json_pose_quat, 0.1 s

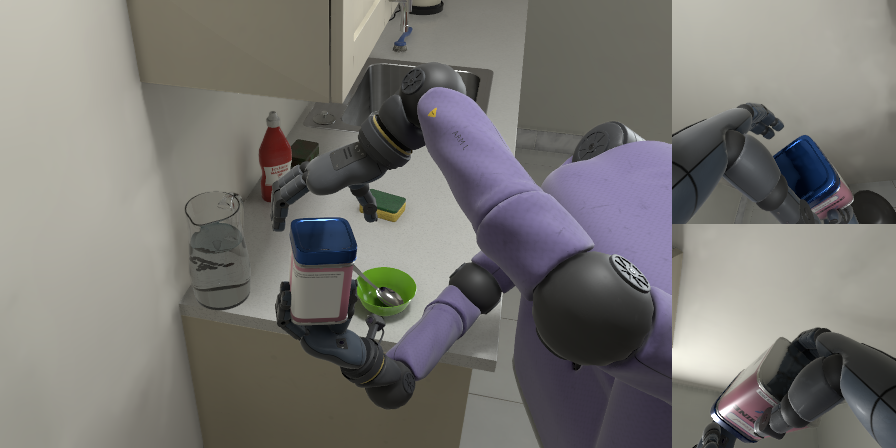R 515 -47 327, 0 0 100, 100 7 0, 69, tips 17 -1 107, 26 84 106, 7 84 106. L 508 -52 443, 9 -8 -99, -99 -11 -9, 83, tips 17 17 101, 26 -98 103, 7 -98 103. Camera 551 641 929, -7 -81 -58, -100 8 0
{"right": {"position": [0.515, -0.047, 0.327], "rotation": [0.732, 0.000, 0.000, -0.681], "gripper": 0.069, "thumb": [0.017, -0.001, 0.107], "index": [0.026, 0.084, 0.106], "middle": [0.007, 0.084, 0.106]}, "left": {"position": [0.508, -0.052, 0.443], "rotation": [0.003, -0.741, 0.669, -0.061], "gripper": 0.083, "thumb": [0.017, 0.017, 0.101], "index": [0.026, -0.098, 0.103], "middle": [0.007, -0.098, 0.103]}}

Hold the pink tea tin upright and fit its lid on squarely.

{"right": {"gripper": 0.054, "thumb": [0.018, 0.029, 0.107], "index": [0.026, 0.055, 0.103], "middle": [0.007, 0.066, 0.106]}, "left": {"rotation": [0.000, -0.741, 0.667, -0.072], "thumb": [0.017, 0.016, 0.101]}}
